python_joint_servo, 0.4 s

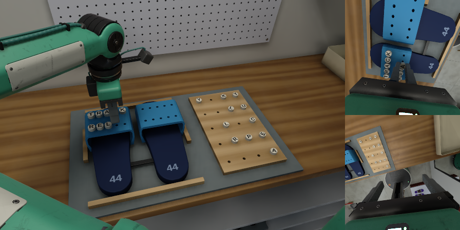R joints 124 42 -90 105 -60 104 -113, 489 -185 400, 0 0 -100, 0 -100 0, 110. L joints 103 62 -108 106 94 -82 -42, 556 362 116, 0 0 -100, -99 -10 0, 15. Torso joints 596. Camera 75 304 565, 71 -13 -69, -15 -99 3
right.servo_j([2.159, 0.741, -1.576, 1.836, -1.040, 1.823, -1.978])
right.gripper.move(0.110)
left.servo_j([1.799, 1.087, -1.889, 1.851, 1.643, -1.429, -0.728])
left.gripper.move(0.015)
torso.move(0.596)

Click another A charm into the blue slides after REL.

left.servo_j([1.799, 1.086, -1.894, 1.851, 1.644, -1.425, -0.729])
left.gripper.move(0.000)
